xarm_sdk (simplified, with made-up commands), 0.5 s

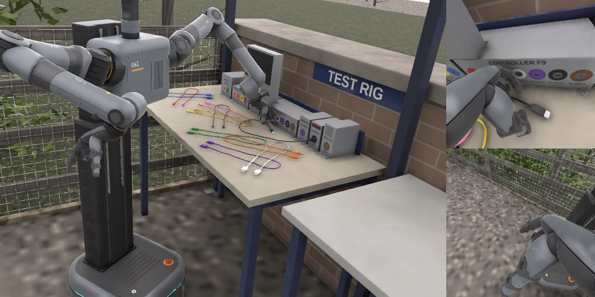R 280 -437 1021, 4 -46 -89, -97 19 -14, 71, tips 17 -13 122, 29 105 124, 6 44 75, -13 40 67. L 359 610 867, 37 -10 -92, 2 -99 11, 16, tips 17 -24 107, 26 -69 109, 6 -44 75, -13 -41 67. Base. Camera 1115 -1127 1568, -46 79 -41, 85 52 7
right.set_servo_cartesian([279.6, -437.3, 1020.6, -170.7, -26.3, -105.1])
right.set_gripper_position(628)
right.move_thumb(16.9, -12.9, 121.9)
right.move_index(29.0, 105.0, 123.5)
right.move_middle(5.6, 44.0, 75.4)
right.move_ring(-13.1, 40.0, 66.7)
left.set_servo_cartesian([358.6, 610.5, 866.5, 172.9, -21.7, 3.7])
left.set_gripper_position(145)
left.move_thumb(17.4, -23.6, 107.2)
left.move_index(26.0, -69.4, 108.9)
left.move_middle(5.6, -43.6, 75.0)
left.move_ring(-13.1, -40.6, 66.7)
base.move(0.0, 0.0, 0.0)

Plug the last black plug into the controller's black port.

right.set_gripper_position(629)
right.move_thumb(16.8, -12.7, 121.9)
right.move_index(29.1, 105.0, 123.5)
right.move_middle(5.6, 43.6, 75.1)
right.move_ring(-13.0, 40.1, 66.6)
left.set_servo_cartesian([361.3, 618.7, 864.2, 174.4, -18.4, 19.9])
left.set_gripper_position(146)
left.move_thumb(16.7, -24.2, 107.3)
left.move_index(25.9, -69.5, 108.8)
left.move_middle(5.6, -42.8, 74.5)
left.move_ring(-13.4, -40.6, 66.8)
